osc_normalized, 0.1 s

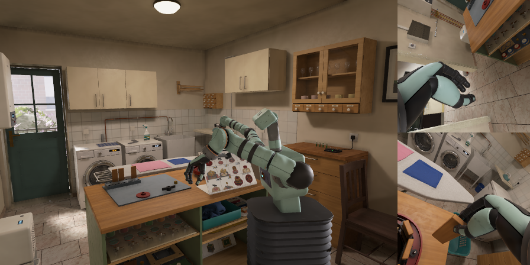R 279 -833 1152, 13 1 -99, 18 -98 1, 7, tips 12 30 105, 18 50 105, 3 49 105. L 502 378 1170, 20 30 -93, -84 54 -1, 15, tips 13 -26 105, 17 -54 105, 4 -53 105. Base. Camera 508 1270 1474, -3 -99 -12, -100 3 -1

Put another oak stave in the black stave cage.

[0.145, 0.042, 0.005, -0.004, -0.002, 0.061, 1.00, 0.000, 0.000, 0.000, 0.000, 0.000, 0.000, 0.000, 0.000, 0.000, 0.003, 0.000, -0.001, 0.000, 0.000, 0.000, 0.63, 0.000, 0.000, 0.000, 0.000, 0.000, 0.000, 0.000, 0.000, 0.000, 0.000, 0.000, 0.000]
